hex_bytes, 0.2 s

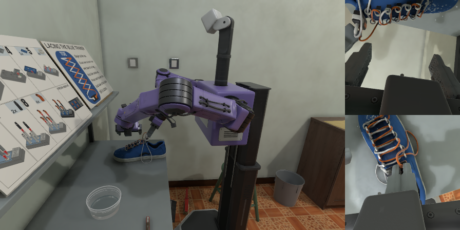R -123 432 953, -51 86 6, 11 0 99, 4. L -215 391 885, -11 65 76, -99 0 -14, 94. Base. Camera 567, 1 31 95, 100 -2 0

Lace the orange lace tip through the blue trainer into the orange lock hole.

7FE7FA7F98087C2802FFF800800800800800800008800800800
